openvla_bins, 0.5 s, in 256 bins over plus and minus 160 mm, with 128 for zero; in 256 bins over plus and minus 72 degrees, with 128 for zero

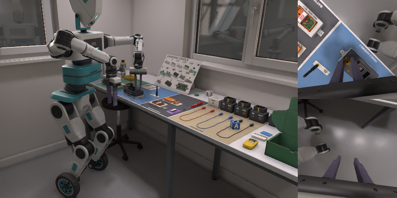R -224 22 1515, -1 95 32, 66 25 -70, 48. L -83 -78 1897, -2 95 32, -100 0 -4, 22. Base. Camera 614, 2 -95 -32

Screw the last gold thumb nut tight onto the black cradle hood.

128 128 128 128 128 128 96 128 128 128 127 169 142 21 128 128 128
